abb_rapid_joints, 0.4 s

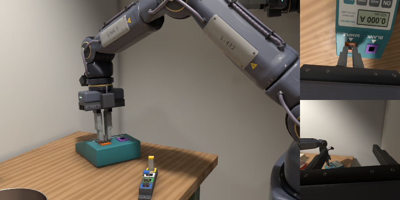R joints 34 -41 18 132 86 44 84, 371 -176 424, 90 43 -7, 43 -90 -5, 110. L joints -5 49 -5 67 -19 72 -12, 575 218 74, -10 4 -99, -37 -93 0, 12. Torso joints 456. Camera -22 853 350, 57 -80 -20, -82 -58 0
T_ROB_R: MoveAbsJ [33.8,-40.8,18.1,131.8,86.4,43.9,84.1], vmax, fine, tool0;
T_ROB_R: g_MoveTo 110.0;
T_ROB_L: MoveAbsJ [-5.0,48.9,-4.8,66.8,-19.4,72.0,-11.8], vmax, fine, tool0;
T_ROB_L: g_MoveTo 11.5;
Set_torso [455.9];

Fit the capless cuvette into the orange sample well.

T_ROB_L: MoveAbsJ [-4.8,49.3,-4.8,67.1,-19.4,71.3,-11.7], vmax, fine, tool0;
T_ROB_L: g_MoveTo 0.2;
